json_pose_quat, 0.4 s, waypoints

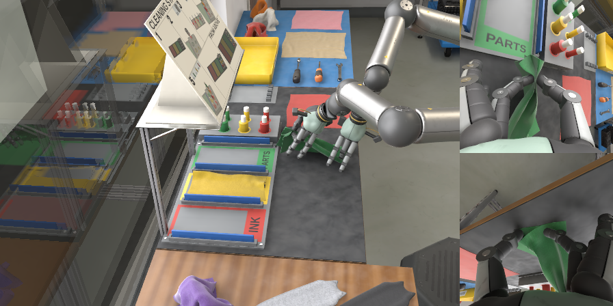R 518 66 18, 24 -3 -97, 19 98 1, 34, tips 0 -32 144, 23 97 134, 0 20 144, -23 97 134. L 683 110 111, 66 -27 -70, 16 -86 49, 2, tips 0 9 144, 23 -89 139, 0 -11 145, -23 -89 139. Base. Camera 339 1569 1097, 30 -76 -58, -94 -33 -7
{"right": {"position": [0.518, 0.066, 0.018], "rotation": [0.120, 0.095, 0.988, -0.006], "gripper": 0.034, "thumb": [0.000, -0.032, 0.144], "index": [0.023, 0.097, 0.134], "middle": [0.000, 0.020, 0.144], "ring": [-0.023, 0.097, 0.134]}, "left": {"position": [0.683, 0.110, 0.111], "rotation": [0.208, 0.907, 0.166, 0.327], "gripper": 0.002, "thumb": [0.000, 0.009, 0.144], "index": [0.023, -0.089, 0.139], "middle": [0.000, -0.011, 0.145], "ring": [-0.023, -0.089, 0.139]}, "base": [0.000, 0.000, 0.000]}

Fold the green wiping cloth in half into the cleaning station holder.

{"right": {"position": [0.517, 0.067, 0.016], "rotation": [0.119, 0.095, 0.988, -0.007], "gripper": 0.029, "thumb": [0.000, -0.027, 0.144], "index": [0.023, 0.093, 0.137], "middle": [0.000, 0.020, 0.145], "ring": [-0.023, 0.094, 0.136]}, "left": {"position": [0.683, 0.111, 0.111], "gripper": 0.000, "thumb": [0.000, 0.007, 0.143], "middle": [0.000, -0.008, 0.144]}}
